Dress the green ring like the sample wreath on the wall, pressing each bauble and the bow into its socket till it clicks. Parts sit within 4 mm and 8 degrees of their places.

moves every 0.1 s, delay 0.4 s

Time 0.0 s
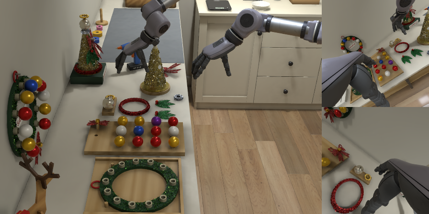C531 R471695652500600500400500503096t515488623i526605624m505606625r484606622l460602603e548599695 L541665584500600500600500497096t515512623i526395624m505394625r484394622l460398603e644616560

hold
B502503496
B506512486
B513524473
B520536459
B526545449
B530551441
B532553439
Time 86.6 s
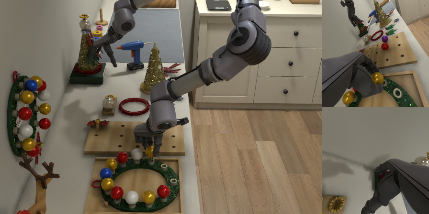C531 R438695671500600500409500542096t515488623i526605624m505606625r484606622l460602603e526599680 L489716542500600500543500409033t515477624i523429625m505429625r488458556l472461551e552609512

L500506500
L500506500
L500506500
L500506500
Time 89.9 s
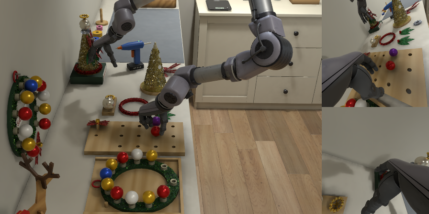C531 R438694671500600500409500542096t515488623i526605624m505606625r484606622l460602603e526599680 L492711571500600501573500431048t515485624i523422625m505422625r489460565l473463559e577625532

hold
hold
hold
L500507500
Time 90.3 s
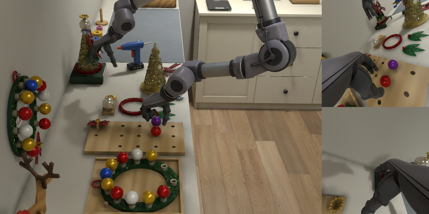C531 R438695671500600500409500542096t515488623i526605624m505606625r484606622l460602603e526599680 L493712584500600500582500443048t515485624i523422625m505422625r489460566l473463559e583632546

L499514499
L499520500
L499523500t500498500i500502500m500502500
L500521500t500495500i500505500m500505500
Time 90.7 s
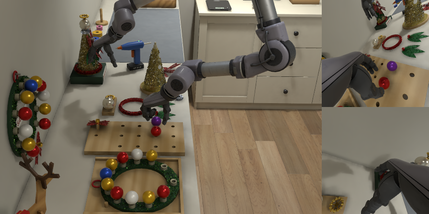C531 R438695671500600500409500542096t515488623i526605624m505606625r484606622l460602603e526599680 L493712584500600500582500443048t515485624i523422625m505422625r489460566l473463559e583632547

L500514500t500491500i499508500m500508500
L500507499t500489500i499510500m500510500
L500502500t500495500i500502500m500502500
Lt501488498i500505499m500505498r500500498l500499498
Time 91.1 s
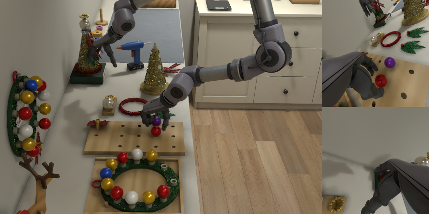C531 R438695671500600500409500542096t515488623i526605624m505606625r484606622l460602603e526599680 L493721584500600500582500443047t515484624i523423625m505423625r489460566l473463559e580635550

Lt502478494i499509497m500508496r500500497l500500497
L500499500t502477493i499511497m500510496
L500496500t502476493i499514497m500512496r500500497l500500498
L500488500r500500497l500500498
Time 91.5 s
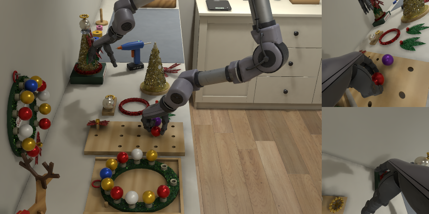C531 R438694671500600500409500542096t515488623i526605624m505606625r484606622l460602603e526599680 L493723584500600500582500443035t515479625i523428626m505429626r489460566l473463559e580635551

L500479498500499500500l500500498
L501468493500496500500r500500497l500500498
L502463487500493500500
L503470481500488500500r500499497l500499498
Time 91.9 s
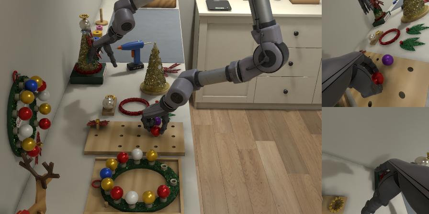C531 R438695671500600500409500542096t515488623i526605624m505606625r484606622l460602603e526599680 L493722584500600500582500443033t515476624i523429625m505429625r489460562l473463556e581634550

L503480478500484500500
L503489477500483500500
L504493475500482500500r500499499l500499499
L504497474500482500500
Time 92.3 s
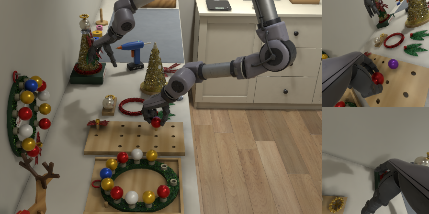C531 R438695671500600500409500542096t515488623i526605624m505606625r484606622l460602603e526599680 L494709580500600500586500449033t515477624i523429625m505430625r489460559l473462554e585629542

L504499475500482500500
L504499475499482501500r500499499l500499499
L504500474499482501500
L504501473500482500500
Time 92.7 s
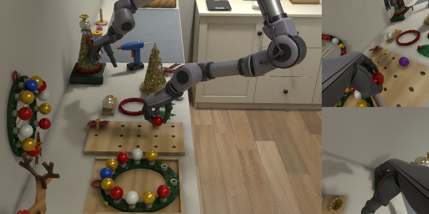C531 R438694671500600500409500542096t515488623i526605624m505606625r484606622l460602603e526599680 L495704570500600500596500473033t515477624i523429625m505430625r488459557l473461552e588623535

L504500473500481500500
L504500474500482500500
L504501474500482500500
L504503473500482500500
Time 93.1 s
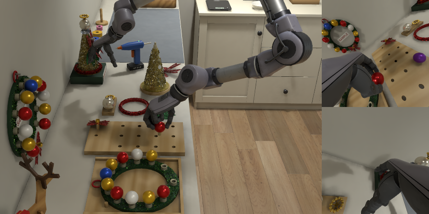C531 R438695671500600500409500542096t515488623i526605624m505606625r484606622l460602603e526599680 L496704559500600500600500498033t515477624i523429625m505430625r488457556l472460551e588619530

L505506473500482500500
L505515473500486500500
L504525473499490500500
L502526483
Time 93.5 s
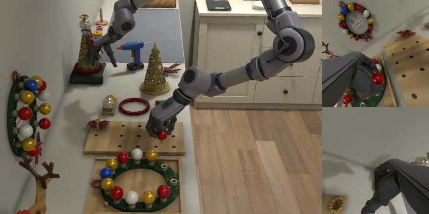C531 R438695671500600500409500542096t515488623i526605624m505606625r484606622l460602603e526599680 L497704547500600500597500525033t515477624i523429625m505430625r488457556l472460551e587616525

L501522493
L501512499
L500504500500500500500
L500500500
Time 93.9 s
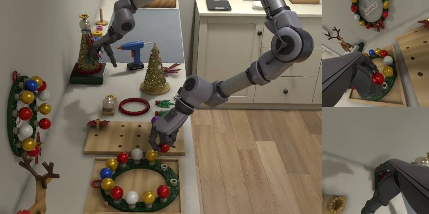C531 R438695671500600500409500542096t515488623i526605624m505606625r484606622l460602603e526599680 L499712536500600500591500542033t514477624i523429625m505430625r488457556l472460551e584617526

hold
Lt504476493m500511497
hold
L500501501
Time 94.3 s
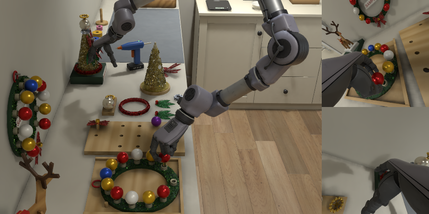C531 R438694671500600500409500542096t515488623i526605624m505606625r484606622l460602603e526599680 L499716535500600500591500542033t514477624i523429625m505430625r488457556l472460551e584619528

L501502502
L501504502
L500505501
L499505500
L500505500
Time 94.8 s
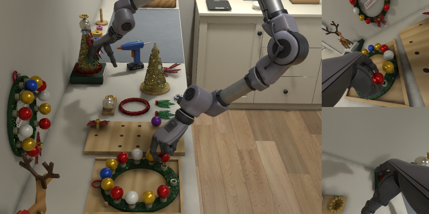C531 R438695671500600500409500542096t515488623i526605624m505606625r484606622l460602603e526599680 L499716535500600500591500542033t516477624i523429625m505430625r488457556l472460551e584620528

L501506500
L500506500
L500506500
L500506500
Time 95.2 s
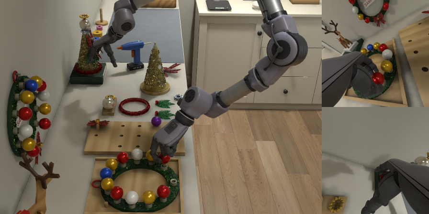C531 R438694671500600500409500542096t515488623i526605624m505606625r484606622l460602603e526599680 L499718536500600500591500542033t516477624i523429625m505430625r488457556l472460551e584621530

L501507501
L501500501
hold
L500500501t502477493
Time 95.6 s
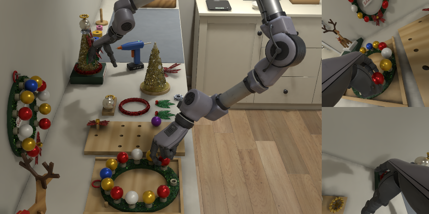C531 R438694671500600500409500542096t515488623i526605624m505606625r484606622l460602603e526599680 L499720536500600500591500542033t516477624i523429625m505430625r488457556l472460551e583622531

hold
hold
hold
L500499501
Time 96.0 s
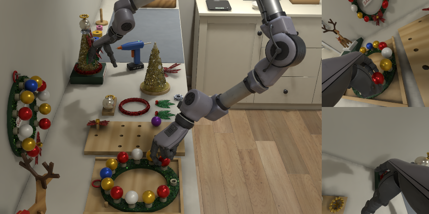C531 R438695671500600500409500542096t515488623i526605624m505606625r484606622l460602603e526599680 L499720536500600500591500542033t515477624i523429626m505429625r488457556l472460551e583622531

L500498501
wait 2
Lt501483495i499511497m500509497
L500500501t500494499i500504499m500503499
L500499501t500501500i500499500m500499500
L500495501
L499485502t500501500i500499500m500499500
L495475504i500499500
L484473515499501500500t500503500i500497500m500497500r500501502l500501502
L471478527497503499500t500499501i500503500m500503500r500503510l501502508
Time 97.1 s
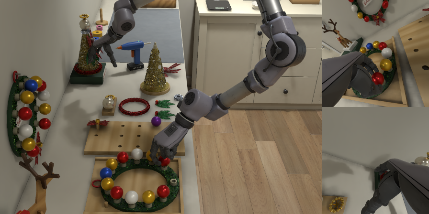C531 R438694671500600500409500542096t515488623i526605624m505606625r484606622l460602603e526599680 L499719536500600500591500542036t515478624i523427626m505427626r488457556l472460551e584621530

L463488537495507499500m500503500
L459496540493509498500t501493499i500504499m500505499r500501507
L459501542493510498500t500498500i500502500m500502500l500500502
L458501542493510499500t500497499i500502499m500502499
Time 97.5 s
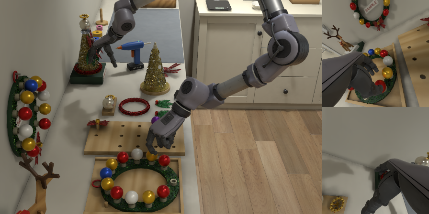C531 R438695671500600500409500542096t515488623i526605624m505606625r484606622l460602603e526599680 L493709542500600498591501541038t515479624i523426626m505426626r488459559l473461554e583621530

L458501541492511499500t500490498i500506499m500505498r500500499l500500499
L458501541492511498500t500499500i500501500m500501500r500500501l500500501
L459501541492510498500t500496499i500501500m500502500r500500501l500501500
L459500541492510499500t500505501i500498501m500498501l500500501
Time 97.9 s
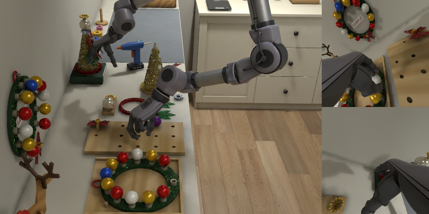C531 R438695671500600500409500542096t515488623i526605624m505606625r484606622l460602603e526599680 L476709559501599488596502528030t515475624i523430625m505431625r489460566l473462559e574636548

L460501541493510499500
L460501539493510499500
L461501538494509499500
L464500536495507499500
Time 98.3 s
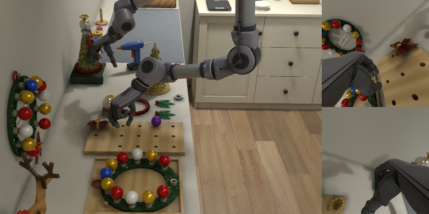C531 R438695671500600500409500542096t515488623i526605624m505606625r484606622l460602603e526599680 L459709577500597476599503512023t515471623i522433625m505433625r489460566l473463559e559643569

L472500528497505500500
L481500519
L491501509
L497500503500500500500
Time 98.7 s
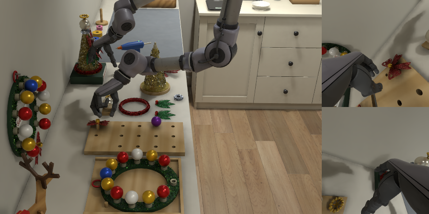C531 R438694671500600500409500542096t515488623i526605624m505606625r484606622l460602603e526599680 L443709594499594467600501499027t515474624i522432625m505432625r489460566l473462560e543643586

hold
hold
L500507502
L500515504
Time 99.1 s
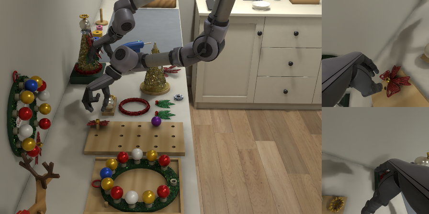C531 R438694671500600500409500542096t515488623i526605624m505606625r484606622l460602603e526599680 L438709599498594466600502497027t515474624i522432625m505432625r489460566l473462560e538642591

L500521504
L500523500t500499500i500502500m500501500
L500520497t500495500i499505500m500504500
L500514496i499506500
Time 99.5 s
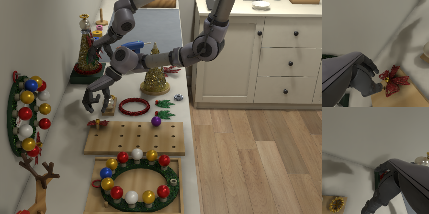C531 R438695671500600500409500542096t515488623i526605624m505606625r484606622l460602603e526599680 L438712600498594466600501497027t515474624i522432625m505432625r489460566l473462560e537642591

L500507497i499506500m500504500
L501503499500500500500t500497500i499506500m500504500
Lt500497500i499506499m500504500
Lt500497500i499506499m500504500
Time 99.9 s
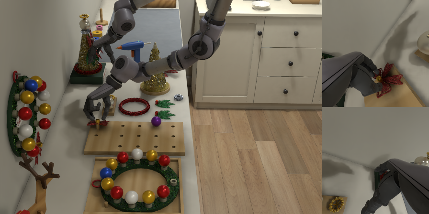C531 R438694671500600500409500542096t515488623i526605624m505606625r484606622l460602603e526599680 L438720599498594466600501497020t515471624i522436626m505435625r489460566l473462560e533641592

Lt500501500i500501499m500505500
hold
L500499500m500505500
L500495500m500505500
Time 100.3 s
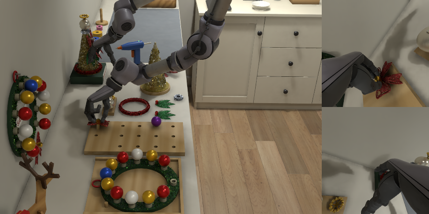C531 R438695671500600500409500542096t515488623i526605624m505606625r484606622l460602603e526599680 L438721599498594466600502497014t515469624i521441626m505440625r489460566l473462560e533641592

L500486500i500499500m500505500
L501477498t500498500m500500499
L508468490500502500500t500493499i500501500m500501499r500500499l500500499
L517464480500505499500t500492498r500500497l500500497
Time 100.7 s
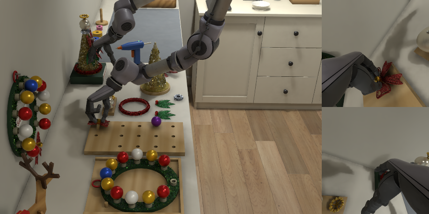C531 R438695671500600500409500542096t515488623i526605624m505606625r484606622l460602603e526599680 L438720599498594466600501497013t515470624i522441625m505445625r489460566l473462560e533641592

L525473471501511498500t500493498i500503499m500503498
L528485467502516497500t501493498i500504499m500505498r500500497
L528494467503518496500t501493498i500505498m500505497r500500497l500500498
L526498470503518496500t501491498m500505498l500500498
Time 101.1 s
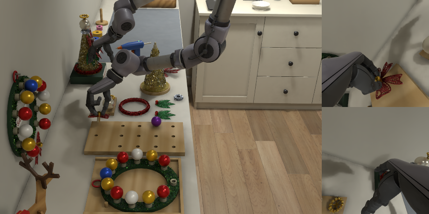C531 R438694671500600500409500542096t515488623i526605624m505606625r484606622l460602603e526599680 L441708595497594466600501494011t515468624i522440625m505445625r489460565l473462559e542643586

L525499470503519496500t501490497i500505498m500505497r500500497l500500498
L525500470503519496500t501489497r500500497l500500498
L525500470504519496500i499506499m500506498l500499498
L525500471504518496500r500499497l500499498
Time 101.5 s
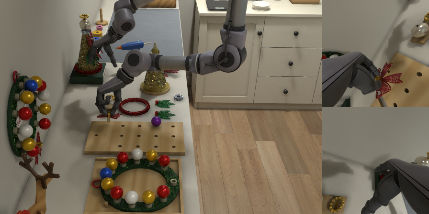C531 R438695671500600500409500542096t515488623i526605624m505606625r484606622l460602603e526599680 L452704581493595471595497469009t515467624i522441625m505446625r489460561l473462556e555643566

L525500471503518497500t500490497i499507498l500499498
L526500470503518496500
L525500471504518496500t500489497r500499499l500499498
L524500470504518496500
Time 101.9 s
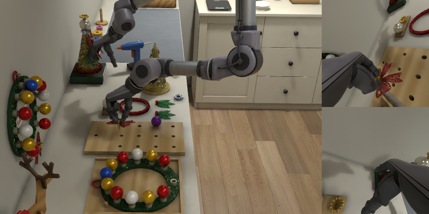C531 R438695671500600500409500542096t515488623i526605624m505606625r484606622l460602603e526599680 L462704569491597477583494444008t516466624i521441625m505446625r489460558l473462553e561635542

L525500469504519496500
L525500470504519496500m500506497r500499499l500499500
L525500470503519496500
L525501470503518496500
